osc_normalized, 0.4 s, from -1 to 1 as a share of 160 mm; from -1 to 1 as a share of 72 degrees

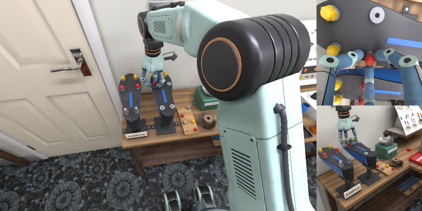R 532 140 202, 0 -1 -100, -93 37 0, 24, tips 0 -20 147, 17 10 146, -17 10 147. Base. Head -9 52. Camera 55 198 647, 61 -10 -79, -16 -99 0

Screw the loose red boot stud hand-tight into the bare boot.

[0.000, 0.000, 0.000, 0.000, 0.000, -0.008, 0.82, 0.000, 0.053, 0.000, -0.029, -0.016, 0.007, 0.031, -0.020, 0.001, 0.000, 0.000, 0.000, 0.000, 0.000]
